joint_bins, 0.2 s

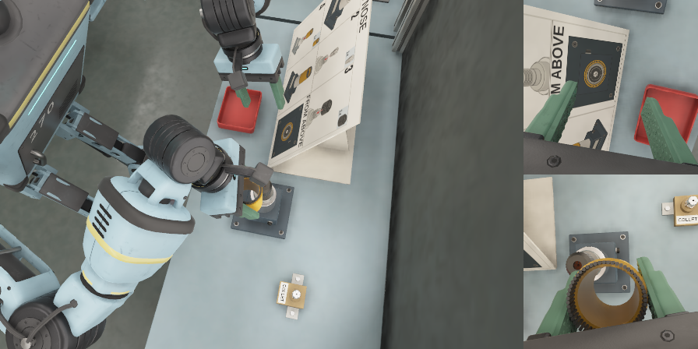R joints 112 25 -61 100 -113 101 50, 573 -92 184, 41 13 -90, 27 -96 -1, 51. L joints 115 32 -66 107 -102 100 -18, 529 112 168, 31 -11 -95, -95 -4 -30, 64. Torso joints 384. Camera 653 -293 810, -11 37 -92, 95 30 0

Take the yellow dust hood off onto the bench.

116 150 130 151 125 125 136 95 136 110 123 106 136 129 99 147 127
